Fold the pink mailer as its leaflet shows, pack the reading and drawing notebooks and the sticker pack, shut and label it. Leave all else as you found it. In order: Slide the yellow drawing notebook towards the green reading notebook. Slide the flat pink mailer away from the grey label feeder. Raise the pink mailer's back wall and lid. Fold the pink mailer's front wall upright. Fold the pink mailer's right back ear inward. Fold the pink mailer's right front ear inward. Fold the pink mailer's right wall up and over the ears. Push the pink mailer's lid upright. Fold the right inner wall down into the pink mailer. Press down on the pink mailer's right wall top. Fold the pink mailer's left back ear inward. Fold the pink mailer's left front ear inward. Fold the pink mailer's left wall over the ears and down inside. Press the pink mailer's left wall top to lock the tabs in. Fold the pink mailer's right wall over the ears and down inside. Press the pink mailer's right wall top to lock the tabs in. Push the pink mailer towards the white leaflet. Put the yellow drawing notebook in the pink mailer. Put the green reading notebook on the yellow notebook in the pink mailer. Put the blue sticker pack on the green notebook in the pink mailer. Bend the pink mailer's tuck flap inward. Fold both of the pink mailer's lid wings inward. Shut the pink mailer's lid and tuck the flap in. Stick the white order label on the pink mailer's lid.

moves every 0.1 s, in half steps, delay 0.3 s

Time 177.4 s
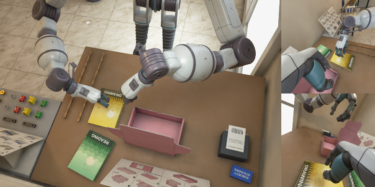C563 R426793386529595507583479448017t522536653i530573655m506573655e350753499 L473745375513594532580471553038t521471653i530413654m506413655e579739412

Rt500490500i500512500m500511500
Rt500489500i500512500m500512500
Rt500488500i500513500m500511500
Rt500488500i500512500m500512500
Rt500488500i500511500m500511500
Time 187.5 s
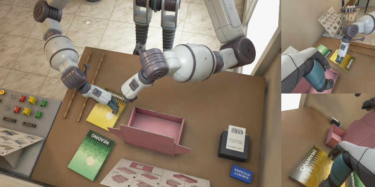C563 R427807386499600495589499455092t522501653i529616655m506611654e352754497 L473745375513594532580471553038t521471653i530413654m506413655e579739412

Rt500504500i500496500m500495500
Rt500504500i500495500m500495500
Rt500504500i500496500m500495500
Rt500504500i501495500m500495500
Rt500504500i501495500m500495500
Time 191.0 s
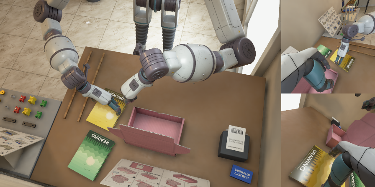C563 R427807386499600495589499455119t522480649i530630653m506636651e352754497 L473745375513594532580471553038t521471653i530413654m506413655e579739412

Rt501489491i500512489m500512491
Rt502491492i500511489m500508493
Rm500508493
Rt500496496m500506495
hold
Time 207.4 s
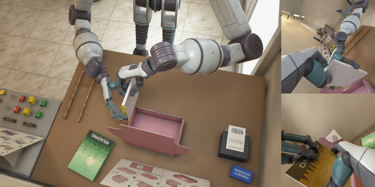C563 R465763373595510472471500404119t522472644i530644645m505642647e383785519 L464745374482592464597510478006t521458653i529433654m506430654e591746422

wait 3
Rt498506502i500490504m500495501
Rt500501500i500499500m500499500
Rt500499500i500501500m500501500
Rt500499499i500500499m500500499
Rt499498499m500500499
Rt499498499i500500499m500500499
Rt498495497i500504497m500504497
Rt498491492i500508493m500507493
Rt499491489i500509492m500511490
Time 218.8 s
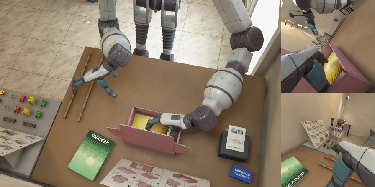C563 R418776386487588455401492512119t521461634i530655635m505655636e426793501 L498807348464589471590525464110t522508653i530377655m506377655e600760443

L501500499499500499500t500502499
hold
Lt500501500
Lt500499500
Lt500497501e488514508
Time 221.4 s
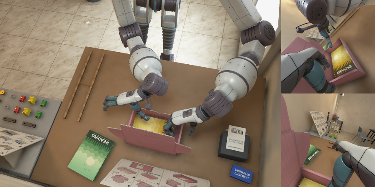C563 R457790363486594468404495528119t521456630i530660630m505660631e460780476 L517784341492595470600506493057t522483654i530406655m506405655e609751442

Lt500499500
Lt500498500
Lt500498500m500499500
L499502499
R500500500
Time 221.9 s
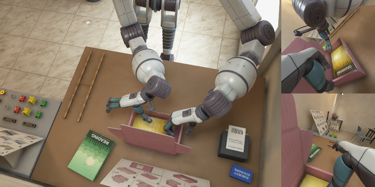C563 R458790362486594469404495528119t521456630i530660630m505660631e462779475 L517784342492595470600506493047t522477653i530410655m506410654e609751442

hold
hold
R502532496e477504499 L499528501
R500566492e456508497 L496556504
R496582490e445508493 L491570505
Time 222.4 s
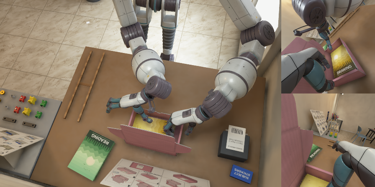C563 R459790362486594469404495528119t521456630i530660630m505660631e462779475 L517784341492595470600506493046t522475653i530409655m506409654e609751442

R495574488e445502488 L491560502
R495566488e445496485 L490548504
R496564493e451496485 L487538506
R497546494e465496489 L490518504
R499532499e478498493 L496506501
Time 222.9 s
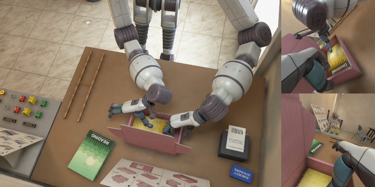C563 R459805360486594468404495528119t521456630i530660630m505660631e452780473 L516797342492595470600507493046t522475653i530409655m506409654e607755445

R499526501e483498496
R500532500e489500497
R499530499e496498496
R500526497e502498493 Lt501497500
R507522493t497502501e506490483
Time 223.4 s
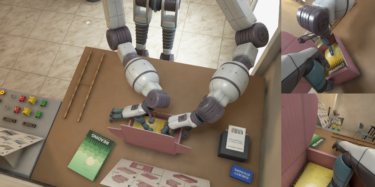C563 R458815359488594467404497528119t522455629i530660630m505660631e443779471 L514801343492595470600506493047t521477653i530409655m506409654e605757446

R515520492t496502501e507486475
R519518491m500499501e508480471 Lt502496499
R520518490t495502501e511480471
Re514484477
R509516498t495502501
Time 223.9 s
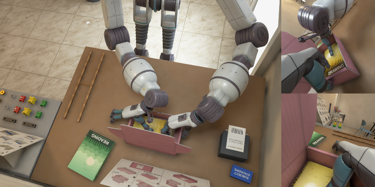C563 R459816358492594466404502527119t524454629i530660630m506661630e441779471 L514802344492595470600506493048t521477654i530409655m506409654e605757446

R504504499e498484477 Lt501496500
R504488499t494503501e494482476 L500496497
R503464500t494503501e530496497 L504480496
R505442506e570510520 L507460496t501496500
R508424512t501499500e586510529 L516444494501494501500
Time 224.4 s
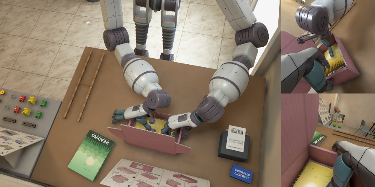C563 R461816358492594467404502528119t523455630i530660630m506660631e440777468 L514802343492595470600506493047t521476653i530409655m506409654e605757446

R508418515t504498499e588504528 L524440491506488503500t500501500
R505418514e583498522 L533440486508484503500t499503500
R504426513e571494516 L535442482510482502500
R502454509t501499499e545494508 L522466488507486502500
R500484503e518498502
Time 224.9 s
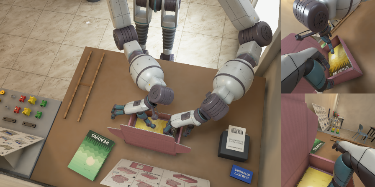C563 R462800359488594468404497527119t519457631i530660630m506660632e455779472 L517791342492595471600508498043t522472653i530409655m506409654e608754444

L500502500
hold
hold
hold
R500502503 L501504501
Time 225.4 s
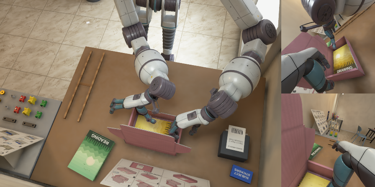C563 R463790361487594469404496528119t521456630i530660630m506660632e465778474 L522783340493597475599509508046t522475653i530409655m506409654e611750443

R500502503
hold
hold
R490494507503486500500e466512507
R477488513506470497500e429522514
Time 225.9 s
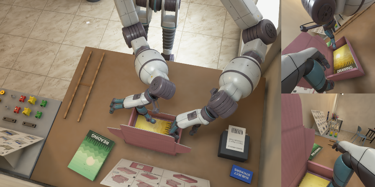C563 R463790361486594468404495528119t521456630i530660630m506660632e465778474 L522783340493597475599509507046t522475653i530409655m506409654e611750443

R468488516507462496500e409524513
R470486514509462495500e403520510
R472488514509462495500e399512505
R474486513507462496500e394504502
R473484512507464496500e397498502
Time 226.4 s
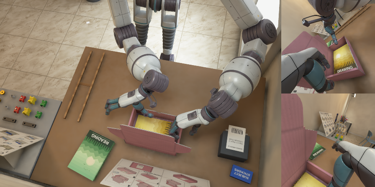C563 R458788364494595470400496507119t521456630i530660630m506660632e452781476 L522783340493597475599509507046t522475653i530409655m506409654e611750443

R472488514509464495500e416500509
R472486514509462495500
R472486514509462495500
R473486512507464496500
R473486512507464496500 L500502500
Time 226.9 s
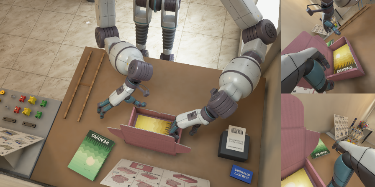C563 R452784368506597477404499472119t521456630i530660630m506660632e426783477 L522783340493597475599509507046t522475653i530409655m506409654e611750444

R473488512509464498500
R474488510506464497500e437490511
R473488509506464497500e413478506
R470488509506462497500e409472504
R470492509506462497500e426476511
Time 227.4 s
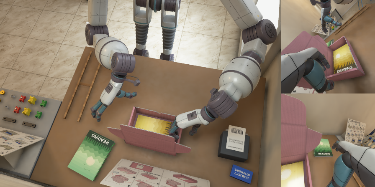C563 R445781371514598488419504441119t521456630i530660630m506660632e412783482 L522783340493597475599509507046t522475653i530409655m506409654e611750444

R474494507506464497500
R476494506506464497500
R474494505504462499500
R471496504504462499500
R471496504503464500500
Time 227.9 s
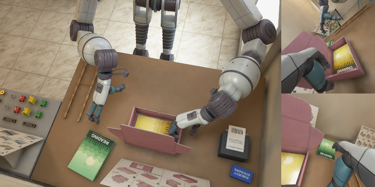C563 R438778374517598499444509418119t521456630i530660630m506660632e392777484 L522783340493597475599509507046t522475653i530409655m506409654e611750444

R472498502503464500500
R473500500503464500500
R473500500501462501500
R473502500500462500500 L500500500
R472504499500464500500
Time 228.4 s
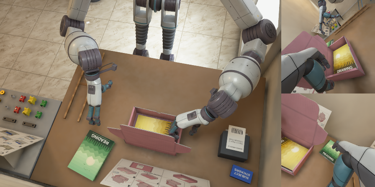C563 R431777375515599508476511404119t521456630i530660630m506660632e380772487 L522783340493597475599509507046t522475653i530409655m506409654e611750444

R472506496500464500500e478488506
R472504496499464501500e481488503
R473506495497464503500
R473506495497462503500
R473510495497462503500
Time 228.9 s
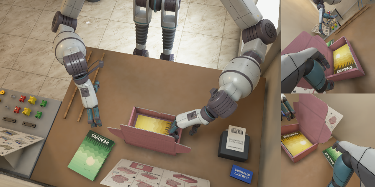C563 R424778375510599512511511401119t521456630i530660630m506660632e371767489 L522783340493597475599509507046t522475653i530409655m506409654e611750444

R472510493497464503500
R471510492497464503500
R472510490497464503500
R472512490497464503500
R471512486494464503500
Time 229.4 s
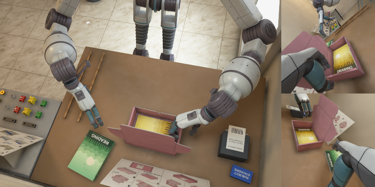C563 R416780373502599512544510411119t521456630i530660630m506660632e364762489 L522783340493597475599509507046t522475653i530409655m506409654e611750444

R471512480494464503500
R470516473494462503500
R471516462493464501500
R471522442493468498500
R472524422492472497500
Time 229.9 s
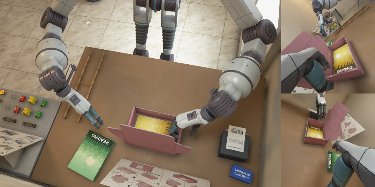C563 R408783369496600507571508430119t521456630i530660630m506660632e361757486 L522783340493597475599509507046t522475653i530409655m506409654e611750444

R479524408490478498500
R486526402490486498500
R506526400492492497500
R526526403493494498500
R545526407
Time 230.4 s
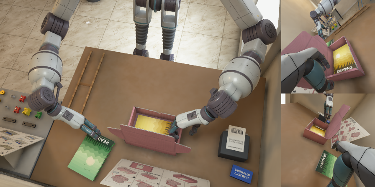C563 R402789350497600498587502451119t521456630i530660630m506660632e366751472 L522783340494597475599509507046t522475653i530409655m506409654e611750444

R553522416
R538514449
R514504482
hold
hold
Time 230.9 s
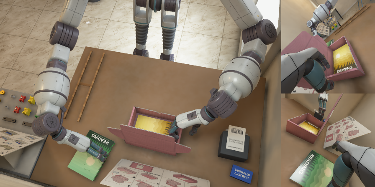C563 R411796325500600495589498455119t521456630i530660630m506660632e384742449 L522783340493597475599509507046t522475653i530409655m506409654e611750444

hold
hold
R503502497
hold
R501500499
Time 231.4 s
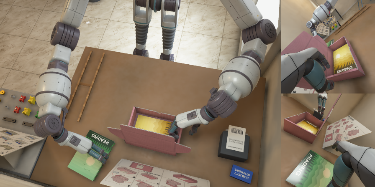C563 R411796325499600494589499454119t521456630i530660630m506660632e386741447 L522783340493597475599509507046t522475653i530409655m506409654e611750444

hold
hold
hold
R499526499t501504503i500497504m500497504
R497552497t501507507i500493507m500493507
R499566499t501510510i500490509m500490509
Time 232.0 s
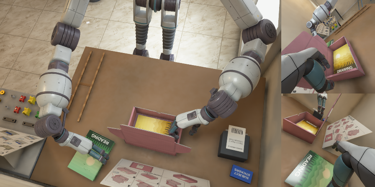C563 R411796324499600494589499454119t521456630i530660630m506660632e387741447 L522783340493597475599509507046t522475653i530409655m506409654e611750444

R499556496t500510509i500493506m500494505
R500534497t500504504i500494505m500494505
Rt500502501i500496503m500496503
hold
R499502501t500501500
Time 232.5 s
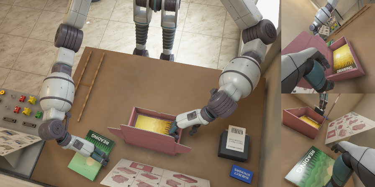C563 R411808324499600495589499454119t522465639i530651639m506651640e391742445 L522783340493597475599509507046t522475653i530409655m506409654e611750444

R500510500
R500516500t500499500i500498501m500499500
R500520500t500497498i500500501m500500501
R500520500t500501500
R501520499t500503501i500497501m500498500
